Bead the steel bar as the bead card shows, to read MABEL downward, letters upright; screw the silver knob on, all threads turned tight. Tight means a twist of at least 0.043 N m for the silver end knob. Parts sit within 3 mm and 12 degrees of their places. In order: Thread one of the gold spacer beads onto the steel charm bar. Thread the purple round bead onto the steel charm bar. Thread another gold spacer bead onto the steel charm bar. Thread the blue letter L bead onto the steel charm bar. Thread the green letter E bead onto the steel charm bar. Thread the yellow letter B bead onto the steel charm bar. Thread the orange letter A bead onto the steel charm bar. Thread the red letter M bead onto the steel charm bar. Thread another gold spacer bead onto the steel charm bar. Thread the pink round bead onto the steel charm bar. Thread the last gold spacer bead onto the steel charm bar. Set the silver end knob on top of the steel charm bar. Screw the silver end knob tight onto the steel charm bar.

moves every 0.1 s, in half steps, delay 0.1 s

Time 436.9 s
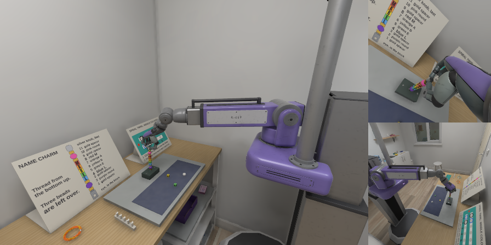C517 R452607465501600498418502558000t517535604i519560604m507533570r493529564l483531556e501555451

R503498499503618499500
R501498496503618499500
R501498496503618499500
R501498496501618498500
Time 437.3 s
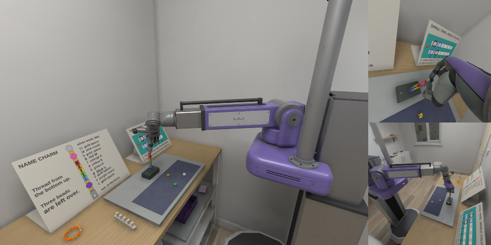C517 R452607465499600499482501598000t517535604i519560605m507533570r493529564l483531556e486556439

R501498498501614496500
R499498497499594496500
R499496497501568496500t501504498i501494497
R502496501499538497500t500501499i500498499r500500499l500500501
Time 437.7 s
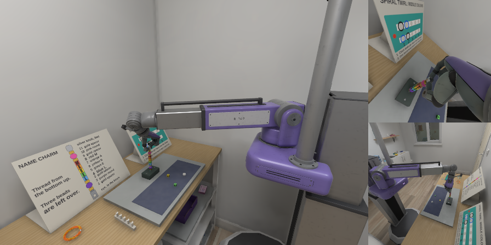C517 R452607464499600500552500585000t517535604i519560605m507533570r493529564l483531556e466556439

R502498501t500499500i500501500r500500501l499500500
Rr499500500l501500500
R503498499500500500500t500499500r500500499l501500500
Rt500498500i500501500r500500499l501500500
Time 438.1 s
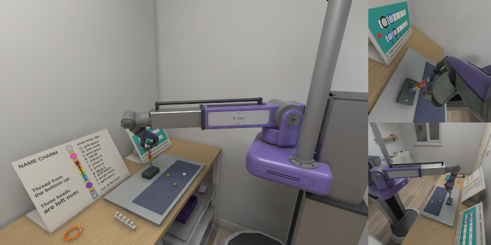C517 R451607464500600500565500576000t518534604i518562605m507533570r493529564l483531556e462556441

R502498501t500496501i499503500
Rt500494501i499505500m500500505r500500503l500500502
Rt500497500m500502510r499500503l499500509
Rt500499499i500502500m500502508r499501509l500500506
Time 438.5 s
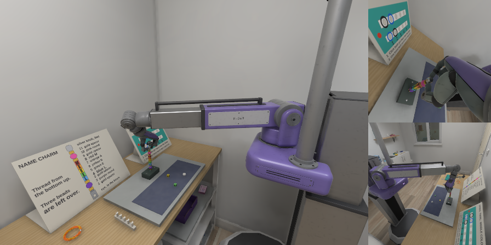C517 R451607464500600500565500576004t518530605i518565605m507533571r493529565l483531556e462556441

R502498501500496500500m500500507l500501509
R504498501500474500500m500501506l500501503
R503498503500448500500m500501506r500501503l500500502
R505498504500418500500m499503505r500501503l500501502
